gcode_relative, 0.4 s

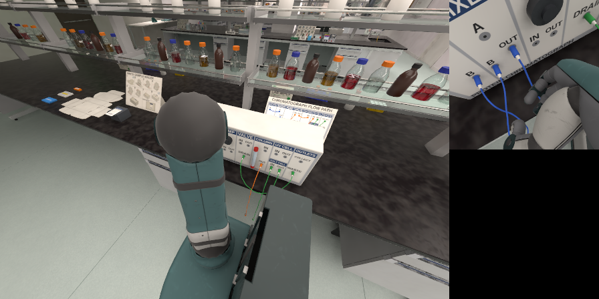R 317 -353 982, 78 -13 -61, -56 -59 -58, 16, tips 17 25 106, 17 69 108, 7 43 74. Base. Head -66 46. Camera -27 99 1559, 29 -64 -72, -91 -41 0

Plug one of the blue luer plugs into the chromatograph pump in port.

G91 G1 X24.4 Y29.5 Z-8.7 A-8.3 B9.0 C20.5 S15.7
